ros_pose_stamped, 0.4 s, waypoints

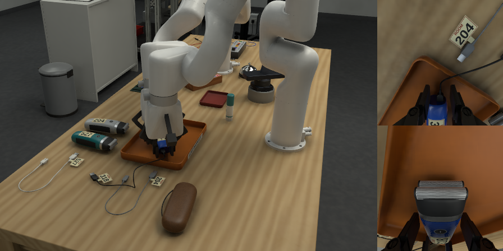R 446 262 32, 0 34 -94, -100 0 0, 72. L 451 348 45, 0 -3 -100, 100 1 0, 36. Camera 629 1288 632, -23 -85 -47, -97 25 2
right_pose: {position: {x: 0.4457, y: 0.2621, z: 0.0322}, orientation: {x: -0.698, y: 0.695, z: 0.123, w: 0.124}}
right_gripper: {position: 0.0720}
left_pose: {position: {x: 0.4515, y: 0.3476, z: 0.0449}, orientation: {x: 0.702, y: 0.712, z: -0.011, w: 0.012}}
left_gripper: {position: 0.0362}

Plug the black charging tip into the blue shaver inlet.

right_pose: {position: {x: 0.4457, y: 0.2525, z: 0.0768}, orientation: {x: -0.697, y: 0.695, z: 0.123, w: 0.124}}
right_gripper: {position: 0.0723}
left_pose: {position: {x: 0.4514, y: 0.3572, z: 0.0895}, orientation: {x: 0.702, y: 0.712, z: -0.012, w: 0.012}}
